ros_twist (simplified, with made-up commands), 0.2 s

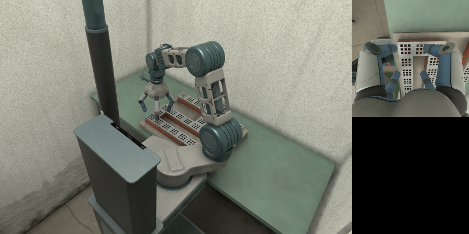R 274 292 125, 2 0 -100, 71 -71 1, 91, tips 0 -55 158, 55 0 158, 0 55 158, -55 0 157. Base. Camera -361 -329 857, 59 47 -66, 66 -75 6

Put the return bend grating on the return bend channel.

twist: {linear: {x: 0.116, y: -0.170, z: 0.184}, angular: {x: 0.01, y: 0.03, z: 0.00}}
gripper: {position: 0.121}
thumb: {thumb_x: 0.000, thumb_y: -0.031, thumb_z: 0.000}
index: {index_x: 0.032, index_y: 0.000, index_z: 0.000}
middle: {middle_x: 0.000, middle_y: 0.030, middle_z: 0.000}
ring: {ring_x: -0.030, ring_y: 0.000, ring_z: 0.000}
cmd_vel: {linear: {x: 0.000, y: 0.000}, angular: {z: 0.00}}
